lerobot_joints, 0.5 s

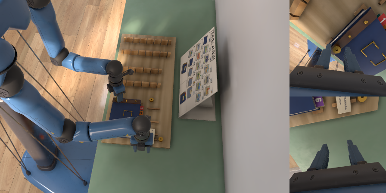R joints -2 13 93 0 -106 95, 514 -202 100, 0 0 -100, 100 -6 0, 48. L joints -23 -4 113 0 -109 -127, 380 88 94, 0 0 -100, 50 -86 0, 34. Torso joints 751. Base. Camera 545 -805 1399, -2 57 -82, 100 4 0
{"right_j1.pos": -1.8, "right_j2.pos": 13.2, "right_j3.pos": 93.0, "right_j4.pos": 0.0, "right_j5.pos": -106.4, "right_j6.pos": 95.0, "right_grip.pos": 51, "left_j1.pos": -23.2, "left_j2.pos": -3.9, "left_j3.pos": 112.7, "left_j4.pos": -0.2, "left_j5.pos": -108.6, "left_j6.pos": -126.7, "left_grip.pos": 36, "t1.pos": 750.6, "forward.pos": 0.0, "left.pos": 0.0, "turn_left.pos": 0.0}

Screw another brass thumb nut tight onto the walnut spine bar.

{"right_j1.pos": -1.8, "right_j2.pos": 13.2, "right_j3.pos": 93.0, "right_j4.pos": 0.0, "right_j5.pos": -106.4, "right_j6.pos": 95.0, "right_grip.pos": 51, "left_j1.pos": -19.0, "left_j2.pos": 2.7, "left_j3.pos": 106.5, "left_j4.pos": -0.2, "left_j5.pos": -109.0, "left_j6.pos": -90.7, "left_grip.pos": 39, "t1.pos": 750.6, "forward.pos": 0.1, "left.pos": 0.0, "turn_left.pos": 0.0}
